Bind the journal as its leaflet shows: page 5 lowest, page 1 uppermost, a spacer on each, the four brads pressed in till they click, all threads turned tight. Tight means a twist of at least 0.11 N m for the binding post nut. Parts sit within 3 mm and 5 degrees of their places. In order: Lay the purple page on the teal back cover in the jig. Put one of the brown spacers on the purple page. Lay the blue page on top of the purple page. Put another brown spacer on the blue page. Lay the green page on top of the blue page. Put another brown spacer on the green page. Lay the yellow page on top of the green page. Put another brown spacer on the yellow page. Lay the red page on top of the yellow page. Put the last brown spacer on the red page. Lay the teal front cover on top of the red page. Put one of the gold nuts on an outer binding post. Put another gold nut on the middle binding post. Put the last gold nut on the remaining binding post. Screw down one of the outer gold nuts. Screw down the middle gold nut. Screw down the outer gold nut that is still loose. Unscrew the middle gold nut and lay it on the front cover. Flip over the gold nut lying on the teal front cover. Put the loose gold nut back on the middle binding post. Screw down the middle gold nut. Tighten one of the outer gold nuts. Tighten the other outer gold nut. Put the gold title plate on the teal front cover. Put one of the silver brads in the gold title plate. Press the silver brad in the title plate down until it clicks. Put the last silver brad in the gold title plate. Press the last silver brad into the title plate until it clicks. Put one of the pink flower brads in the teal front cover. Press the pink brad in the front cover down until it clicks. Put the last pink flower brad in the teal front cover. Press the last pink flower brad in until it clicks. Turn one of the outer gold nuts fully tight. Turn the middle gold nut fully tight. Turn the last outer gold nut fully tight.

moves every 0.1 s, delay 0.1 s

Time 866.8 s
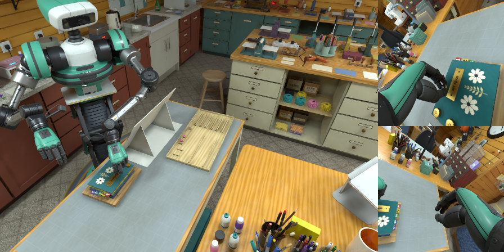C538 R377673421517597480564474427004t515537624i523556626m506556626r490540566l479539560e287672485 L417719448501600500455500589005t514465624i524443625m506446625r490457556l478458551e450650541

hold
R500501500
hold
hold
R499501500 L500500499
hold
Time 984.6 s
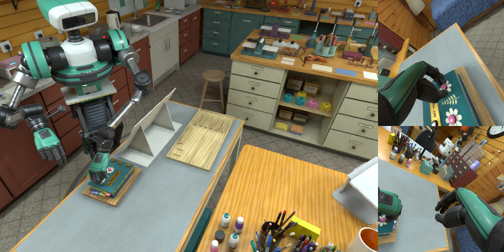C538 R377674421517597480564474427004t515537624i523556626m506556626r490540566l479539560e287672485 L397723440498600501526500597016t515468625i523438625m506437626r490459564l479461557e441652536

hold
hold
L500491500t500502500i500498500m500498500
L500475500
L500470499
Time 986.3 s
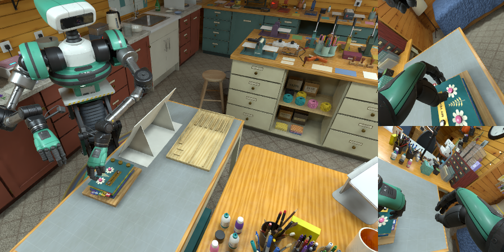C538 R377673419517597480566474429004t515537624i523556626m506556626r490540566l479539560e285672481 L396714439498600501524500597026t515473624i523433625m507433625r490459566l479461559e441648535

B503465527
B504461530
B505457533
B506453537
B506449540
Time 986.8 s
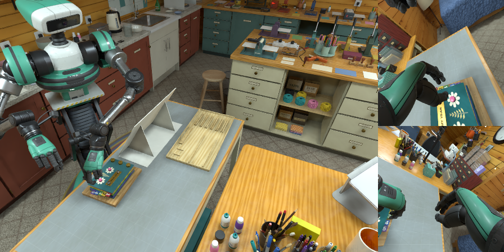C538 R377673411519597482572474436004t515537624i523556626m506556626r490540566l479539560e280672464 L394714433498600501514500599026t515473624i523433625m507433625r490459566l479461559e430648533

B506445542
B507442544
B508439547
B508437549
B508435550
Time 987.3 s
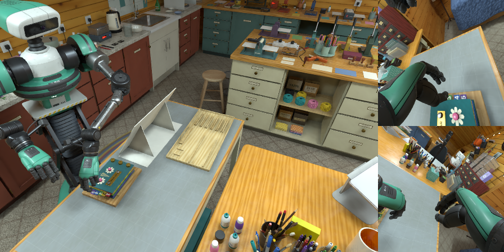C538 R378673400521597485580474446004t515537624i523556626m506556626r490540566l479539560e275672436 L393714423498600500501500600026t515473624i523433625m507433625r490459566l479461559e413648526

B508435551
B509434552
R503495512499500500500 B508433552
B508434552
B508435552
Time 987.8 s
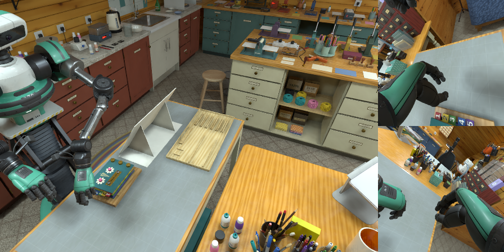C538 R383675381524597490589474462004t515537624i523556626m506556626r490540566l479539560e276672402 L393714407498600501482499598026t515473624i523433625m507433625r490459566l479461559e397648519

B509435551
R500503496 B508435549
B507437547
B508440546
B508443545
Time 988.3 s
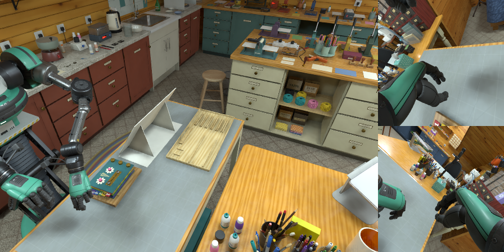C538 R387672370527596494594473478004t515537624i523556626m506556626r490540566l479539560e283672370 L392712397499600499465500594026t515473624i523433625m507433625r490459566l479461559e379648505

B508447542
B506450539
B504454535
B503458532
B503463529
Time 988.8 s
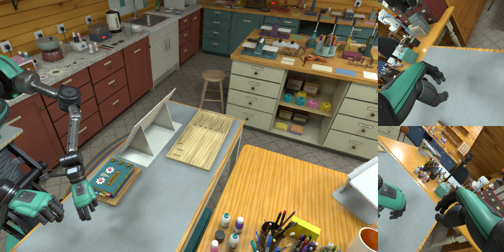C538 R397673361526597497596474491004t515537624i523556626m506556626r490540566l479539560e293672345 L399714388498600499453500588026t515473624i523433625m507433625r490459566l479461559e368648492

B504468525
B503473521
B502478517
B501484513
B501491509
